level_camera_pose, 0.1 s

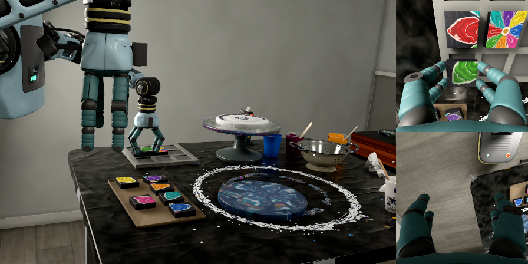R -121 132 548, 0 100 0, -14 0 99, 112, tips 19 -66 131, 19 66 131, -19 66 131, -19 -66 131. L -163 387 1348, 0 100 -1, 92 1 39, 51, tips 19 33 130, 19 -34 131, -19 -34 131, -19 34 131. Base. Camera 440, 1 23 97, 100 -6 0
R470533387500600500486500599112t500500500i500500500m500500500r500500500 L459597587500600499592501539051t500500500i500500500m500500500r500500500 B500500500

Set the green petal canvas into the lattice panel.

L459598588500600500592500540036t500492499i500513498m500512498r500488498
